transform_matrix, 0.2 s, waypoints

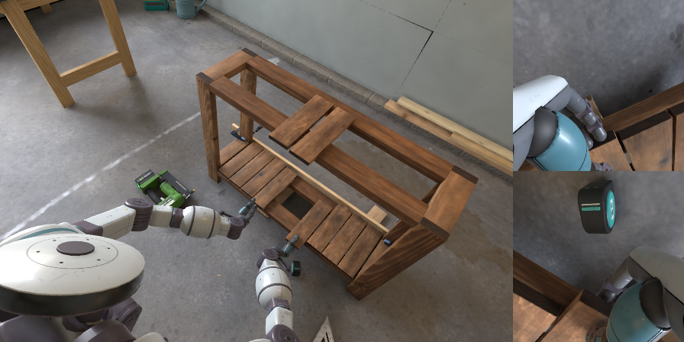R 988 -143 152, 100 1 2, 2 1 -100, 13, tips 21 40 153, 30 73 155, 5 74 155. L 977 156 181, 98 21 1, -1 -1 100, 31, tips 21 -32 153, 30 -83 155, 5 -83 155. Base. Camera 337 -342 1585, 47 36 -80, 67 -74 6
right matrix: 0.010 0.017 1.000 0.988 -1.000 0.011 0.010 -0.143 -0.011 -1.000 0.017 0.152; gripper: 0.013; thumb: 0.021 0.040 0.153; index: 0.030 0.073 0.155; middle: 0.005 0.074 0.155
left matrix: -0.210 -0.005 0.978 0.977 0.978 -0.006 0.210 0.156 0.005 1.000 0.007 0.181; gripper: 0.031; thumb: 0.021 -0.032 0.153; index: 0.030 -0.083 0.155; middle: 0.005 -0.083 0.155
base: 0.000 0.000 0.000

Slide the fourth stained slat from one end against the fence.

right matrix: 0.010 0.019 1.000 0.988 -1.000 0.013 0.009 -0.143 -0.013 -1.000 0.019 0.151; gripper: 0.000; thumb: 0.026 0.070 0.141; index: 0.029 0.054 0.148; middle: 0.006 0.063 0.150
left matrix: -0.210 -0.005 0.978 0.981 0.978 -0.006 0.210 0.156 0.005 1.000 0.006 0.180; middle: 0.006 -0.083 0.155
